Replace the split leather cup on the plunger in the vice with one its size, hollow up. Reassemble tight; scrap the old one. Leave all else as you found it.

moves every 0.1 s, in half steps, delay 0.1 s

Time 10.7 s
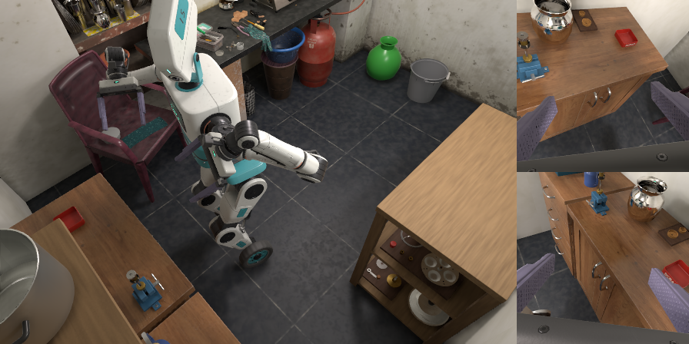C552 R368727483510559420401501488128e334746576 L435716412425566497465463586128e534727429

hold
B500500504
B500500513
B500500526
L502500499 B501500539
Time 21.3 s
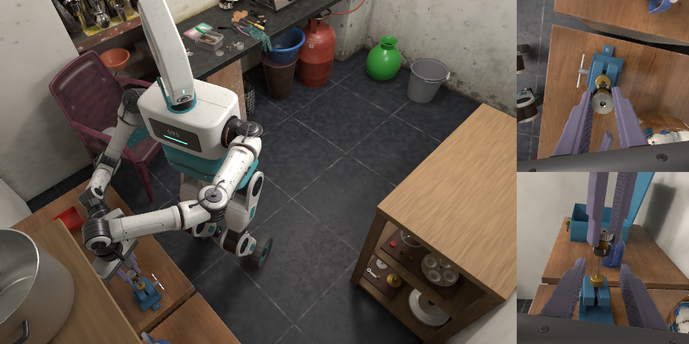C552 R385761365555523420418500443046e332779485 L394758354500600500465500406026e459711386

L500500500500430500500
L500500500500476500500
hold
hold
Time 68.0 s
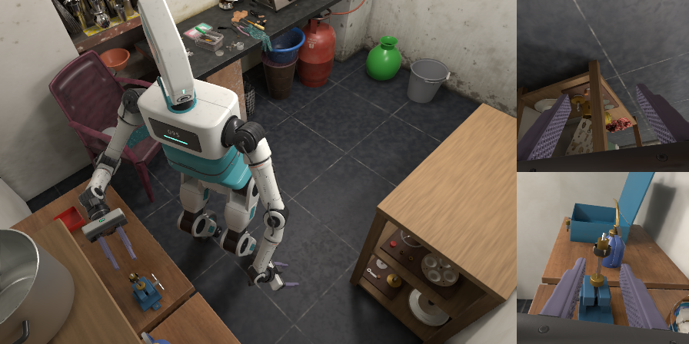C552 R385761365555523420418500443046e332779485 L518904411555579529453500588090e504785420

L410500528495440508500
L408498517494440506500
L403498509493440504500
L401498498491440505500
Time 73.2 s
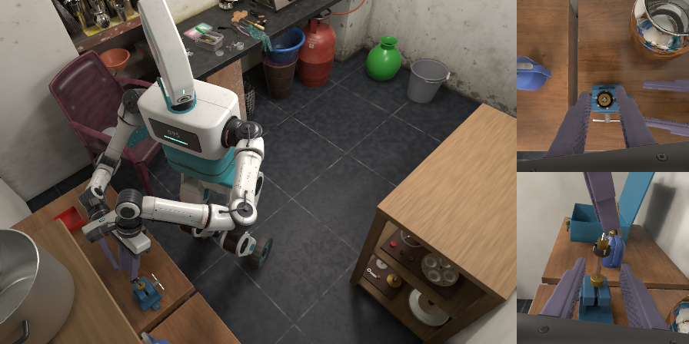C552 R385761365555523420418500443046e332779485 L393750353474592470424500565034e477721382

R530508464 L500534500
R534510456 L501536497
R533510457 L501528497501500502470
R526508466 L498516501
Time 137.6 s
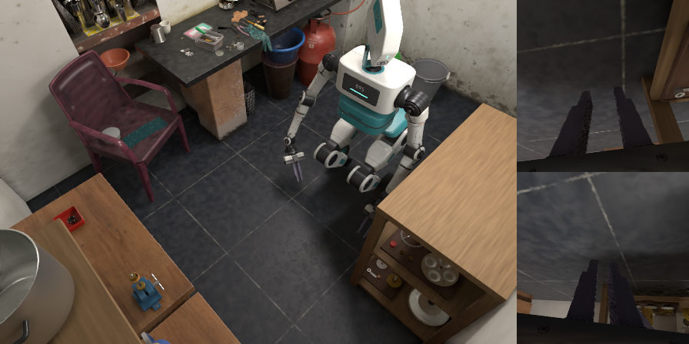C552 R545965593522570432595500531014e558852659 L627972496454579459567500426030e684856554

R500460500e500460500 L500460500e500460500
R502460499e500460500 L500460500e500460500
R500462500e501460497 L500462500e497460499
R500460500e499460503 L500460500e502460499
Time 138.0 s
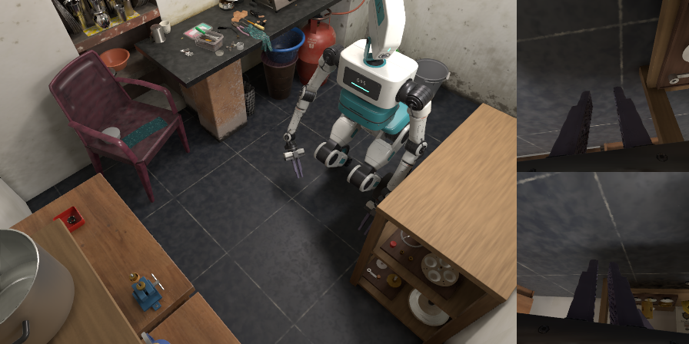C552 R546956593522570432595500531014e557843659 L627963496454579459567500426030e684847554

R500460500e501460497 L500462500e498460501
R501460502e500460500 L500460500e500460500
R500460500e500460500 L500460500e500460500
R500460500e501460497 L501460502e500460500
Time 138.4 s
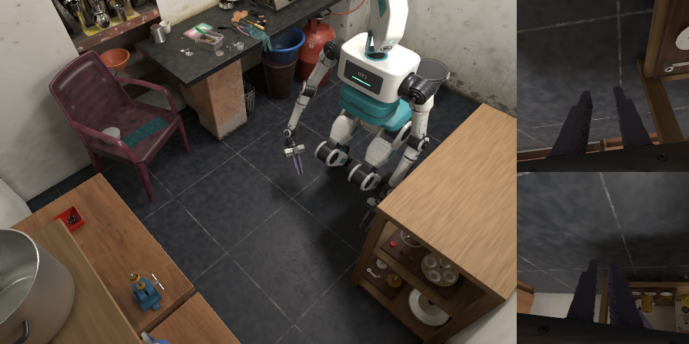C552 R545947593522570432595500531014e557834659 L627954496454579459567500426030e684839554

R500458500e500458500 L500458500e500458500
R500460500e501458497 L500460500e497458499
R500460500e500460500 L500460500e500460500
R501460497e500460500 L500460500e498460501
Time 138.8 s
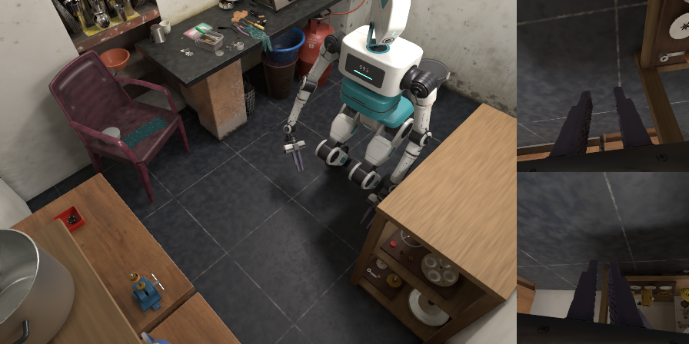C552 R545938593522570432595500531014e558825659 L627946497454579459567500426030e684829554

R500460500e500460500 L500460500e500460500
R500458500e501460502 L500460500e502460499
R500458500e501460502 L499458498e500460500
R501462502e501460497 L500460500e498460501
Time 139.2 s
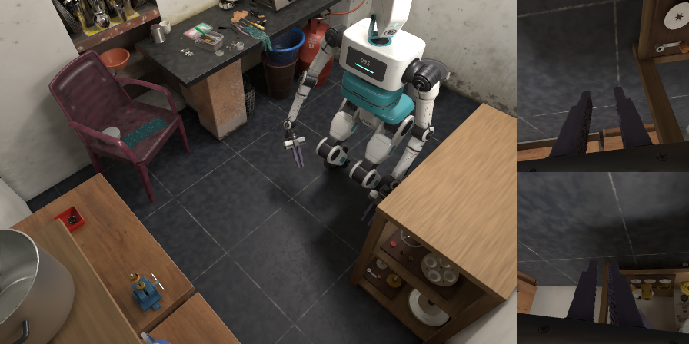C552 R545929593522570432595500531014e558817659 L627937496454579459567500426030e684821554

R500460500e499460498 L500460500e500460500
R500458500e498458501 L500460500e500460500
R500460500e500460496 L500460500e497460499
R500460500e501460497 L500460500e498458501
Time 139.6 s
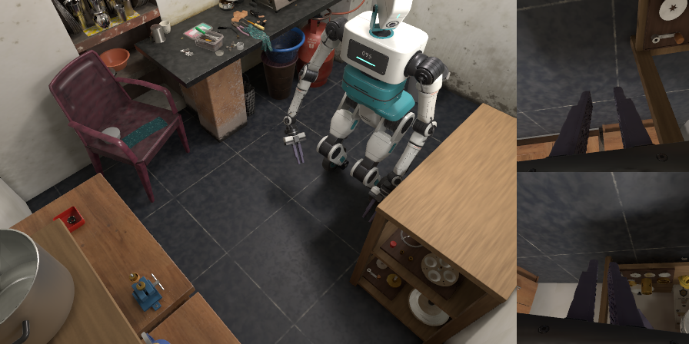C552 R545920593522570432595500531014e557808659 L627928497454579459567500426030e684812554

R500460500e501460497 L500460500e497460499
R500462500e500460493 L500462500e496460500
R501468497e501462478 L498468501e486462499
R500474500e501468471 L500474500e483468499
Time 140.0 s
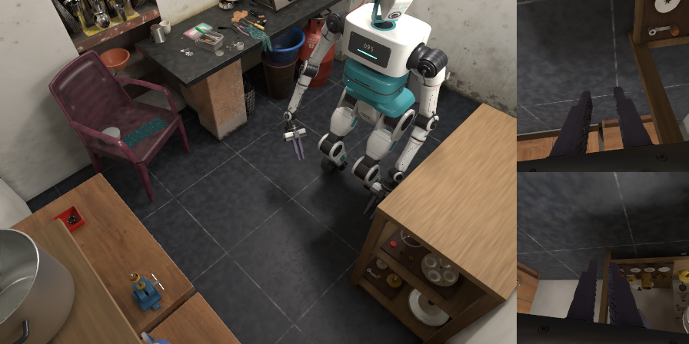C552 R545912593522570432595500531014e558799658 L627919496454579458567500426030e684803554

R498482501e501478483 L500482500e490478499
R500490500e501490497 L500490500e500490500
Le503498501
hold
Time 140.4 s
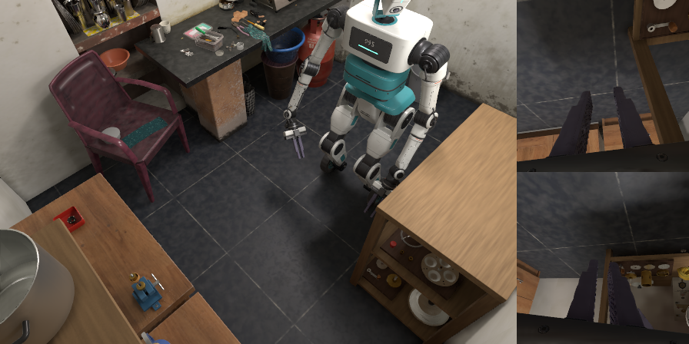C552 R545909593523569432595500531014e558794654 L627916497454579459567500426030e681798554

hold
R492482475496490505504
R480464447490480511509
R471452429485474514500
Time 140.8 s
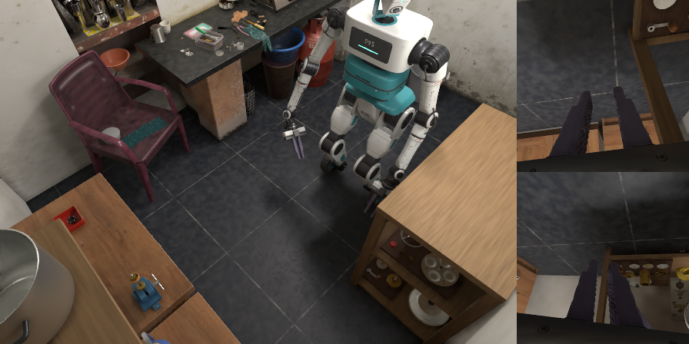C552 R544906589524569431593504536014e557793655 L627916497454579459567500426030e682798554

R473448423484470516510
R469438416484464521500
R465430414484460524508
R461422414485458525500
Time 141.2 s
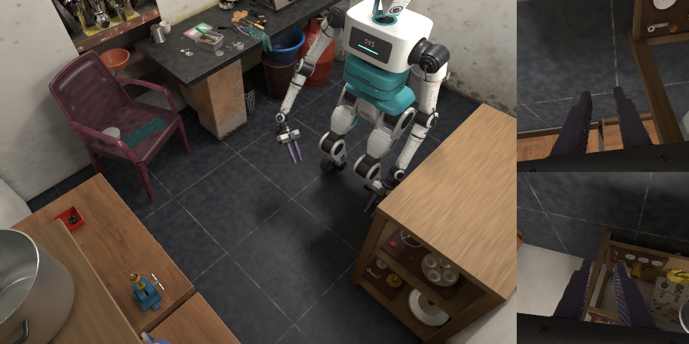C552 R537894572532564430580521556038e550791649 L627916496454579459567500426030e682798554

R459416415484456528509
R454410418484452533500
R450406420487450538510
R444402426490450541500
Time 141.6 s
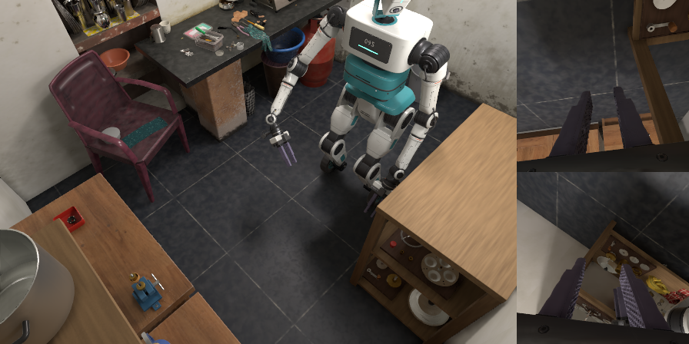C552 R528875553540565436549544576057e539783641 L627916496454579459567500426030e682798554

R441398433491450543509
R435396441493452546500
R429392447495456550510
R423390453498458552500
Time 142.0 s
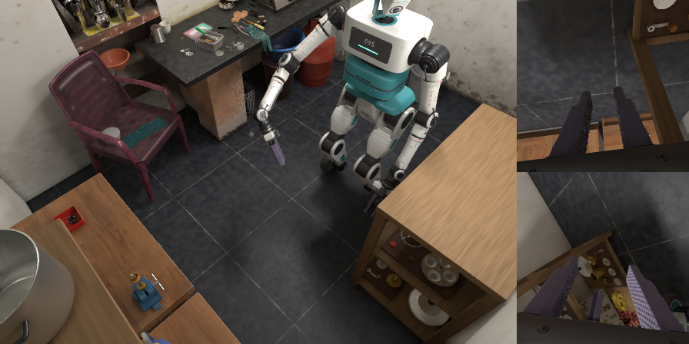C552 R514853539538576447501557582076e528771632 L627916496454579459567500426030e682798554

R419386457501462553509
R417384463503466552500
R417382470505470551508
R417378475505474551500
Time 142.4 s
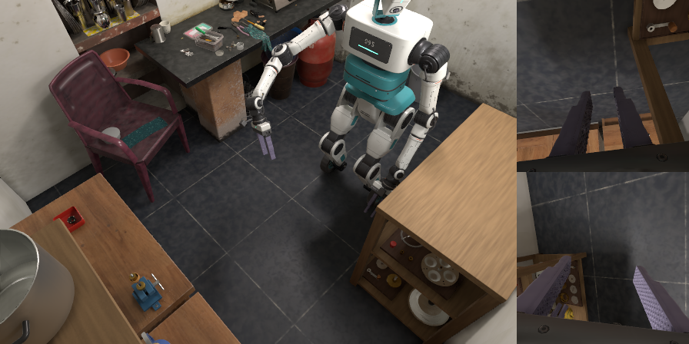C552 R496828531519588456456547577093e519754626 L627916496454579459567500426030e682798554

R421378480505478548507
R428382485506482545500
R434386486505486544506
R441392491505490539500
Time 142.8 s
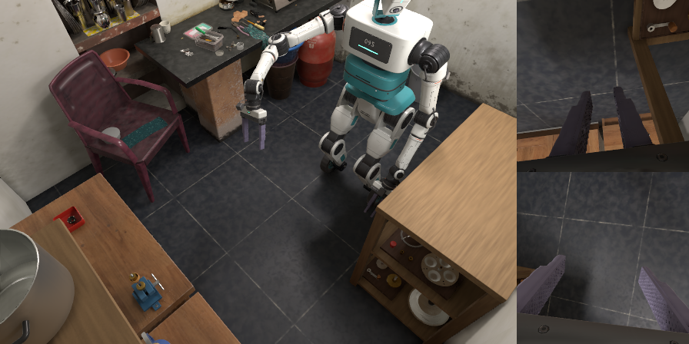C552 R480802526493592461431523569106e514738622 L627916496454579459567500426030e682798554

R449400496504492535503
R459412497504494530500
R468426498503496524500
R483458499501500513500
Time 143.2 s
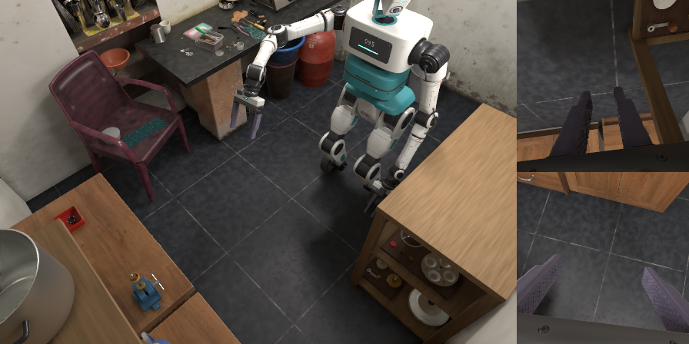C552 R469781525472589463424503565109e513727621 L627916496454579459567500426030e682798554

R493488500500500504500
hold
hold
hold
B503500499
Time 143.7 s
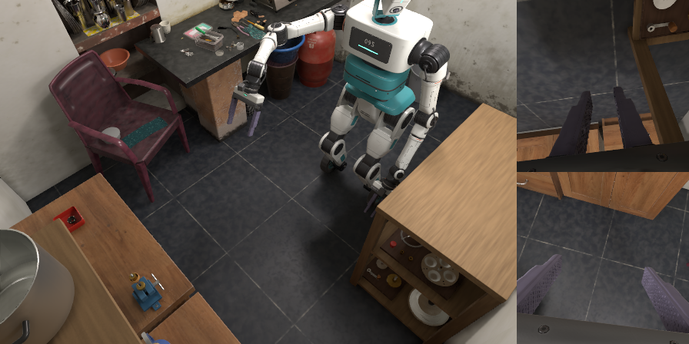C552 R468777525468588463424500565109e513724621 L627916496454579459567500426030e682798554

B509500499
B516500498
B522500498
B528500497
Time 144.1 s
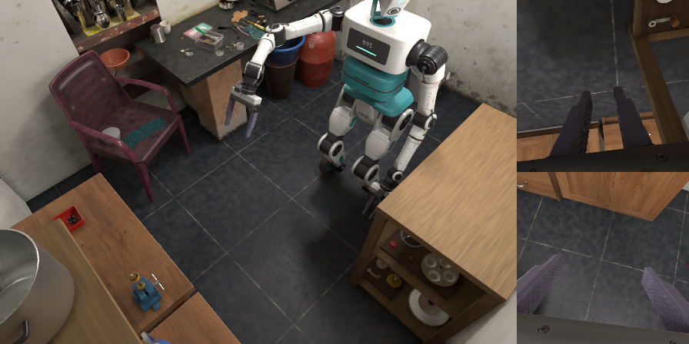C552 R464777523468587463424500565109e510724619 L623916493454579459567500426030e679798551

R500500500 B534500496
B539500495
B544500495
B549499494
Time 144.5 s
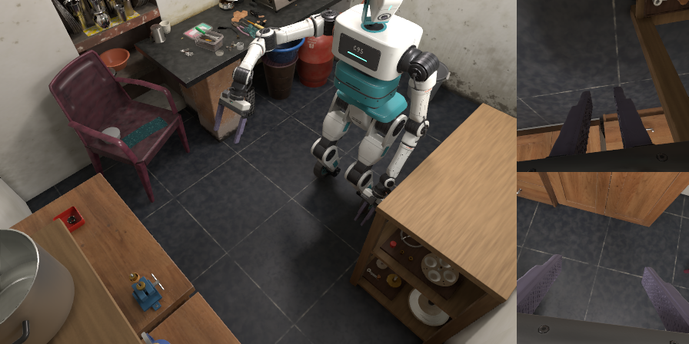C552 R451777515468588464425500566109e500724611 L610916483454579459566500425030e668798541

B554499493
B558500493
B562500493
B565500492
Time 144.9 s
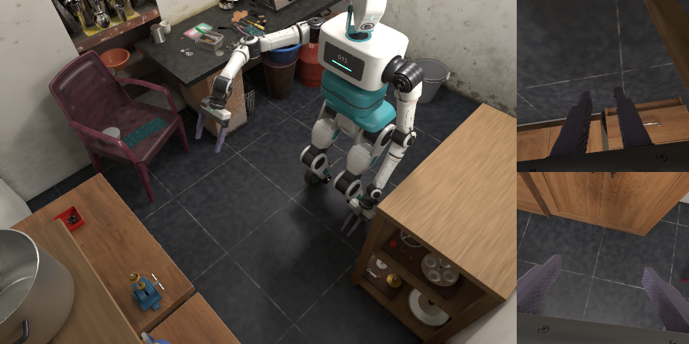C552 R431777502467588465426500568109e482724598 L589916468453579460564500424030e649798525

B567499492
B569499492
B571499492
B573500491
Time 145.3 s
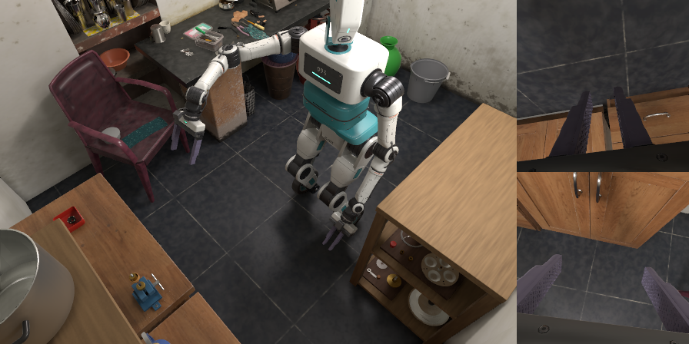C552 R406777488466588465428500570109e460724583 L563916449452579461563500422030e625798505

B573500491
B573499491
B572499492
B571500492
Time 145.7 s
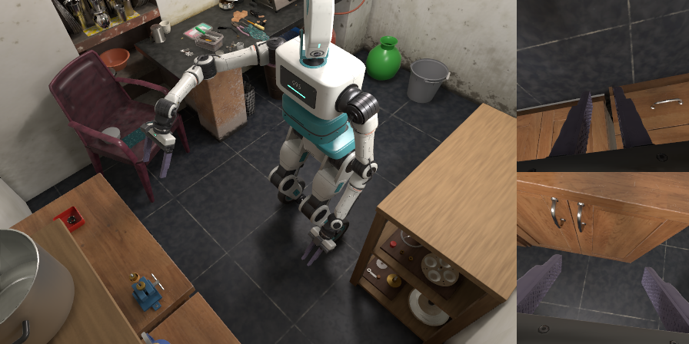C552 R379777473465588466430500571109e435724566 L535916430451579463560500420030e598798484

B569500492
B567499492
B564499492
B560500492
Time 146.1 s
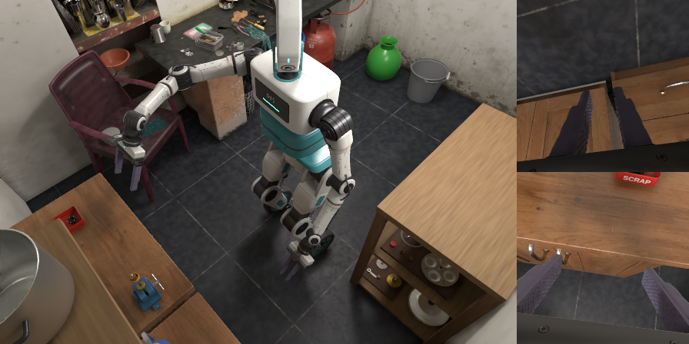C552 R353777459465588467432500573109e412724551 L508916412450579464558500419030e572798465

B557500493
B553500494
B548499495
B543499495
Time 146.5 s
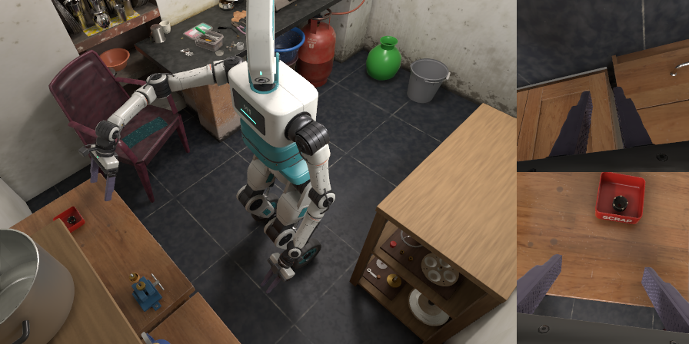C552 R332778448464588468433500575109e391724538 L486916398449579465557500418030e550798449

B538500495
B532500496
B526500497
B520500498
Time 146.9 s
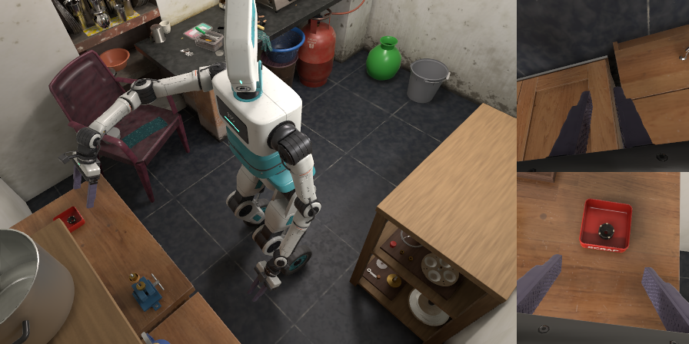C552 R318778442464588469434500575109e378724531 L471916390449579466556500417030e535798439

B514500498
B508500499
hold
hold
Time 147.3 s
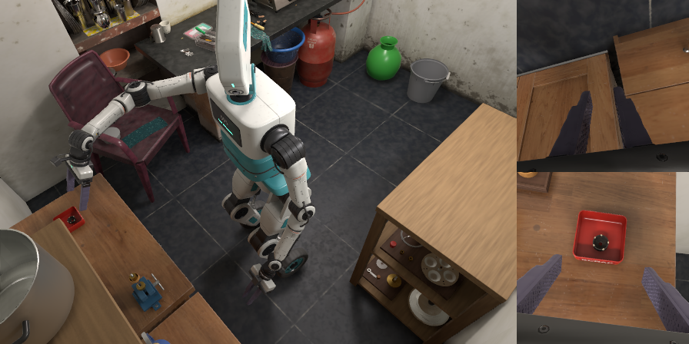C552 R313777440463588469435500576109e372724528 L466916387449579466555500417030e529798435

hold
hold
hold
R495522491500500500497
R491544485500498500500
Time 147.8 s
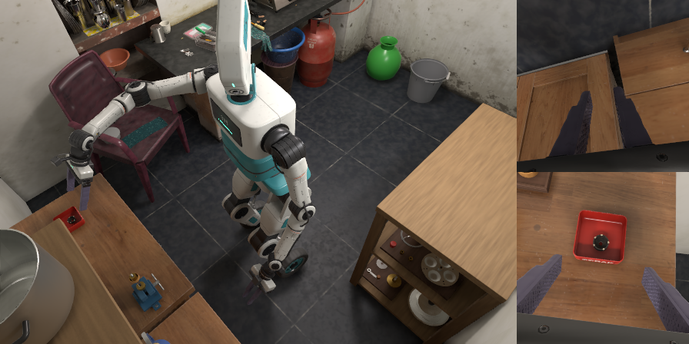C552 R314777440463588469435500576109e372724528 L467916387449579466555500417030e529798436

R489558478
R487558478
R487552482
R486542485
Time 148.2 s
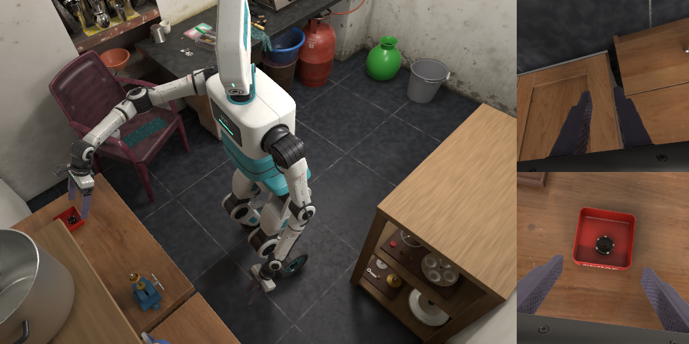C552 R311788436464588468434500575106e374729521 L466916387449579466555500417030e529798436

R488532488
R489524490
R494514494
hold
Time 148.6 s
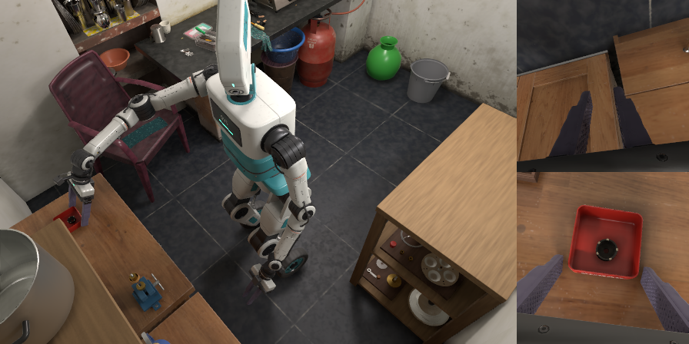C552 R309796433464588468434500575106e377732515 L466916387449579466555500417030e529798436

hold
R498500501500500500497
hold
hold
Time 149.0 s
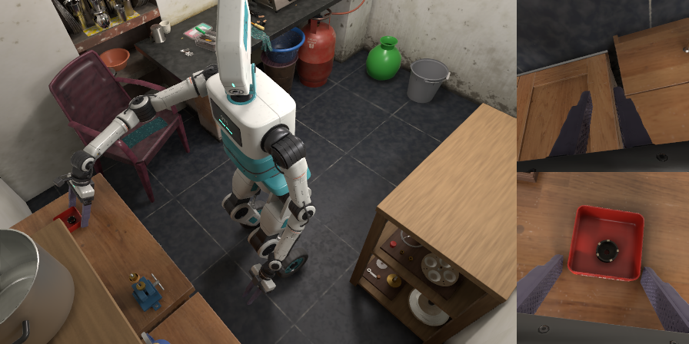C552 R308797433464588468434500575106e377733515 L466916387449579466555500417030e529798436

hold
R502500499500500500497
hold
R501500502500500500497
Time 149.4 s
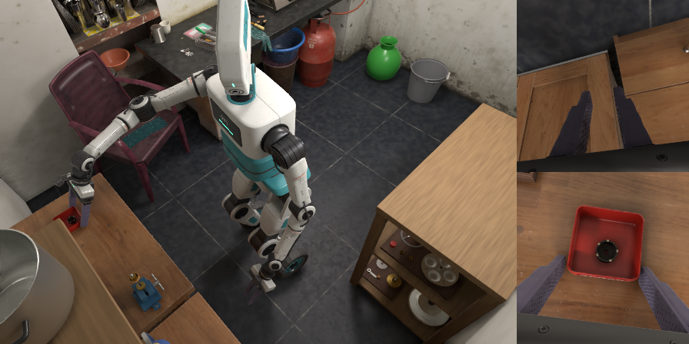C552 R308797432464588468434500575100e377733515 L466916387449579466555500417030e529798436

hold
R498500501500500500497
hold
R500500500500500500497
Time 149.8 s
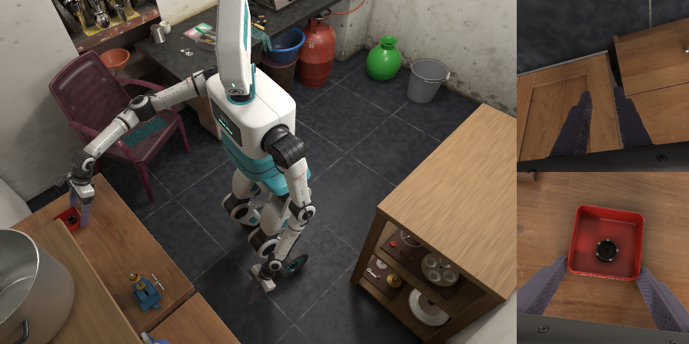C552 R308797433464588468434500575094e377733515 L466916387449579466555500417030e529798436

hold
R500500500500500500497
hold
R500500500500500500497
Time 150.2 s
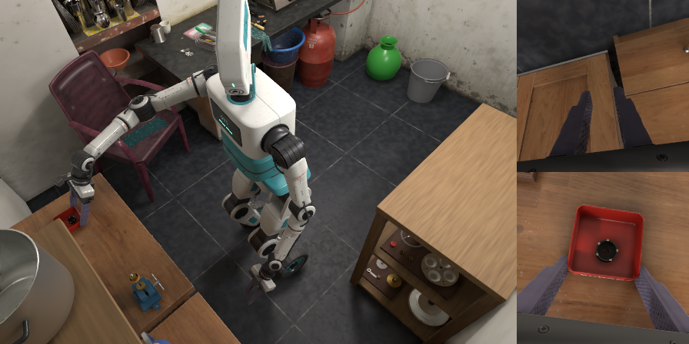C552 R308797433464588468434500575090e377733515 L466916387449579466555500417030e529798436

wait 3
R500494500
R500490500
R499488498
R500488500
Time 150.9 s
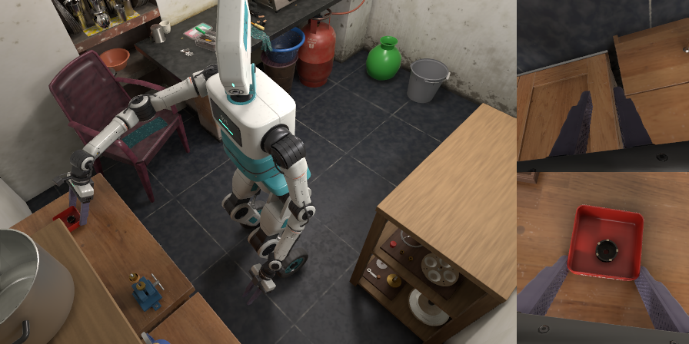C552 R308795433464588468434500575090e377732515 L466916387449579466555500417030e529798436

hold
R500496500
hold
hold
R509478507
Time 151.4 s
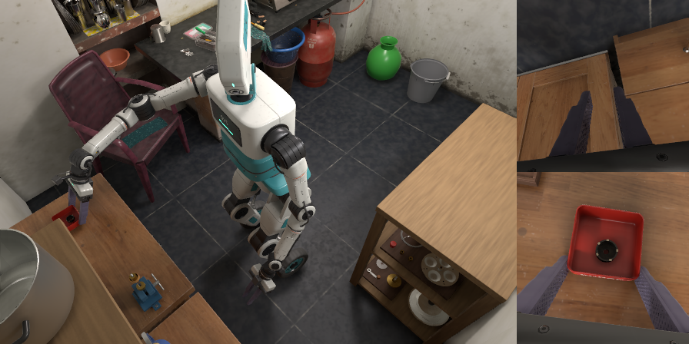C552 R308794433464588468434500575090e376731515 L466916387449579466555500417030e529798436

R518458515
R530450531
R546458542
R560470555
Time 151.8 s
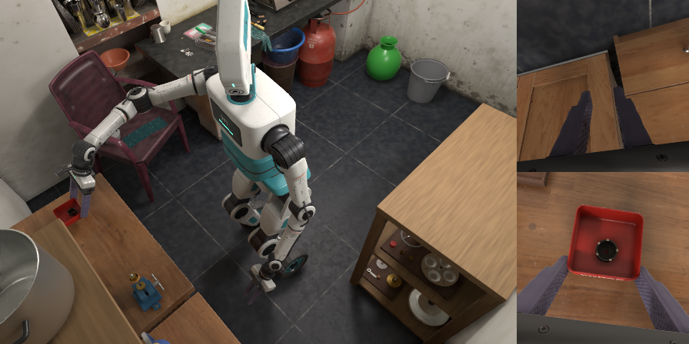C552 R314786437463587468434500575090e374729523 L467916387449579466555500417030e529798436

R570486563500502500500
R573496568
R574500570501502497500
R576500569501502497500
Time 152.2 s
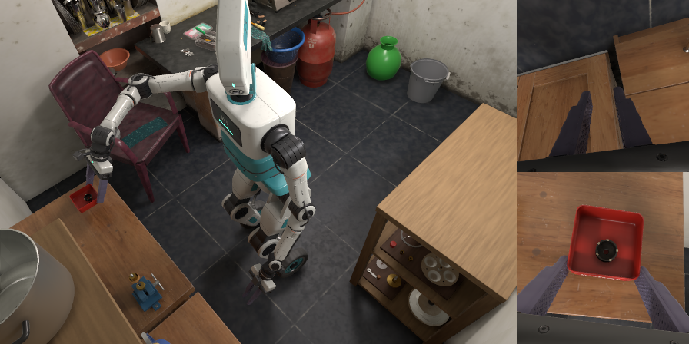C552 R328782451462587468435499576090e371727543 L466916387449579466555500417030e529798436

R576500569
R575498567501502497500
R570498563
R556500551e514494550
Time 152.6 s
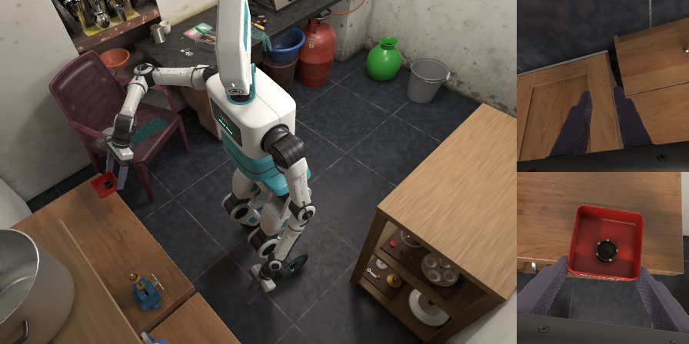C552 R345782465462587468436500577090e373727560 L466916387449579466555500417030e529798436

R540500537e509490532
R520500518
R508502505
hold
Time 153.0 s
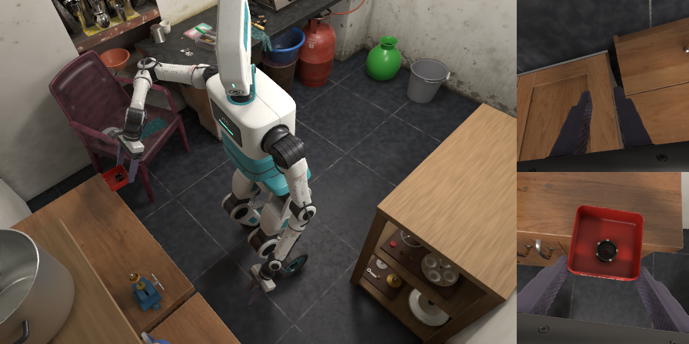C552 R352781472463587469436500577090e375726568 L466916387449579466555500417030e530798436

hold
hold
B500500498
B500500493
B500500488
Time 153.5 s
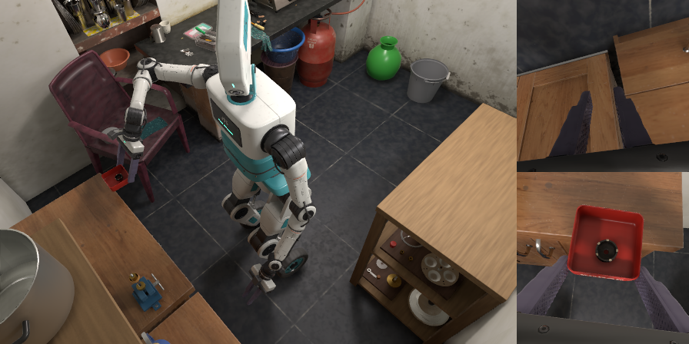C552 R352782472463588469436500577090e376726568 L466916387449579466555500417030e530798435

B500500483
B500500478
R499500503500502500500 B500500473
B500500469
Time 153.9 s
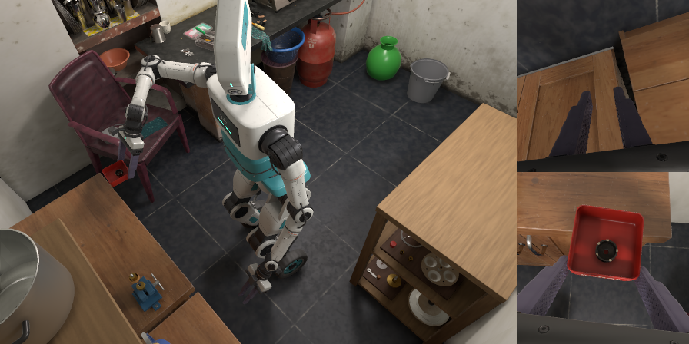C552 R351782479461588471440500580090e379726574 L461916389447579469551500414030e527798434

L498500501 B500500464
B500500459
B500500455
B500500451
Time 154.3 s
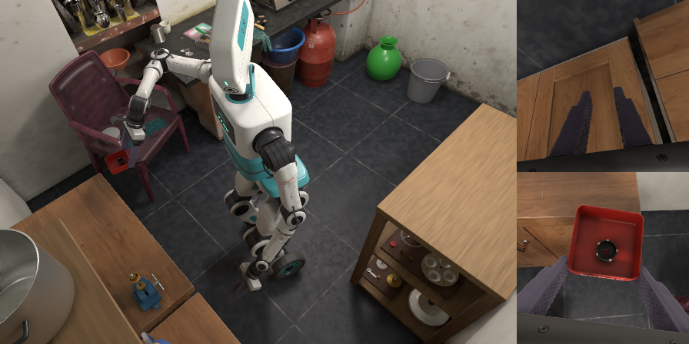C552 R349782495458588476450500587090e388726586 L449916393444579475541500409030e519798431

B500500447
B500500444
B500500440
B500500436
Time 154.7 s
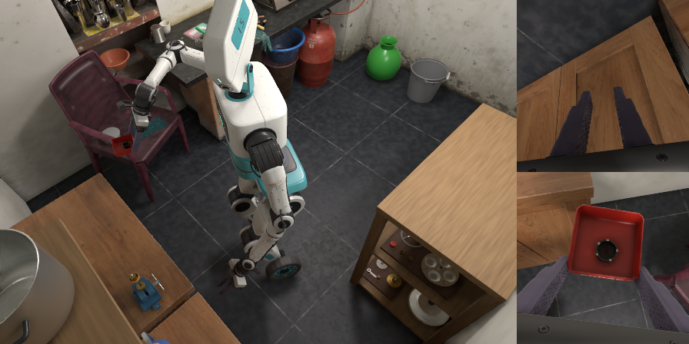C552 R350782518455588483464500593090e403726601 L432916401441579484526500404030e508798427

R501498502 B500500433
B500500430
B500500427
L498500501 B500500424
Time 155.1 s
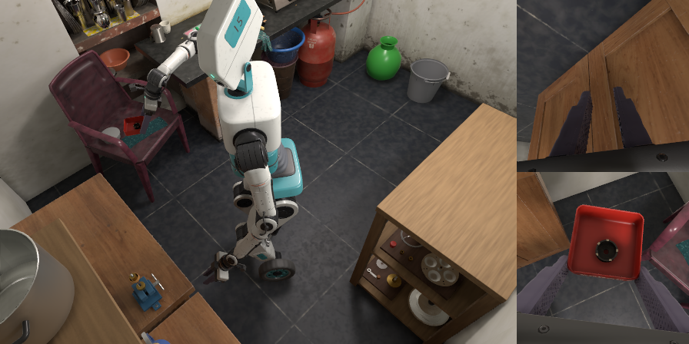C552 R357782546452588492484500599090e426726617 L414916415438579496506500400030e493798426

B500500422
B500500420
B500500419
B500500417
